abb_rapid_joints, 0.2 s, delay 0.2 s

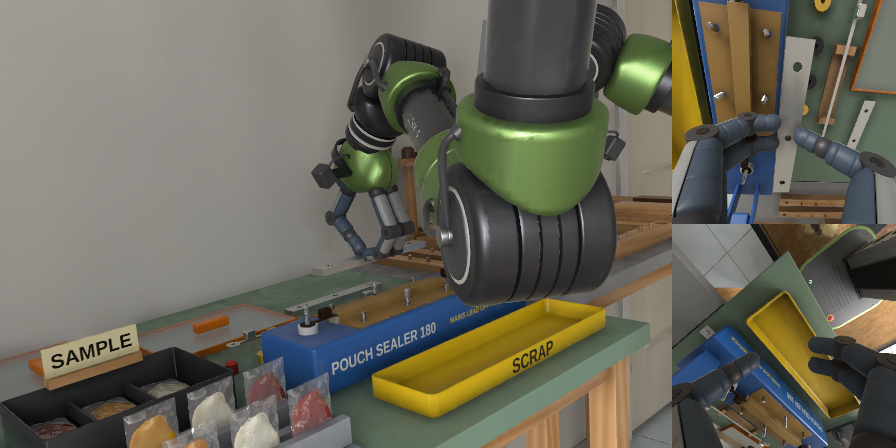R joints -30 -21 140 -34 -95 -131, 334 -146 102, 0 0 -100, -87 49 0, 47, tips 0 -32 129, 12 31 131, -12 31 130. L joints -34 10 107 -22 -82 -150, 515 -14 100, 3 1 -100, 100 1 3, 12, tips 0 18 128, 12 -11 130, -12 -11 130. Torso joints 611. Base. Camera -113 570 292, 75 -64 -17, -66 -75 -9
T_ROB_R: MoveAbsJ [-30.2,-20.8,139.5,-34.1,-94.9,-130.6], vmax, fine, tool0;
T_ROB_R: g_MoveTo 46.6;
T_ROB_R: Set_thumb [0.0,-32.4,129.5];
T_ROB_R: Set_index [11.5,31.3,130.7];
T_ROB_R: Set_middle [-11.5,31.2,130.4];
T_ROB_L: MoveAbsJ [-33.7,10.5,107.1,-22.5,-81.5,-150.1], vmax, fine, tool0;
T_ROB_L: g_MoveTo 12.2;
T_ROB_L: Set_thumb [0.0,17.9,128.0];
T_ROB_L: Set_index [11.5,-11.3,130.2];
T_ROB_L: Set_middle [-11.5,-11.4,130.3];
Set_torso [611.2];
Set_base [0.0,0.0,0.0];

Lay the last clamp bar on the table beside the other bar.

T_ROB_R: MoveAbsJ [-30.2,-20.8,139.6,-34.0,-94.9,-130.5], vmax, fine, tool0;
T_ROB_R: g_MoveTo 46.8;
T_ROB_R: Set_thumb [0.0,-32.5,129.4];
T_ROB_R: Set_index [11.5,31.4,130.6];
T_ROB_R: Set_middle [-11.5,31.7,130.3];
T_ROB_L: MoveAbsJ [-30.1,28.6,78.7,-21.4,-70.5,-149.1], vmax, fine, tool0;
T_ROB_L: g_MoveTo 0.0;
T_ROB_L: Set_thumb [0.0,3.5,119.7];
T_ROB_L: Set_index [11.5,0.0,124.0];
T_ROB_L: Set_middle [-11.5,-0.3,124.3];
Set_base [0.2,0.2,0.0];
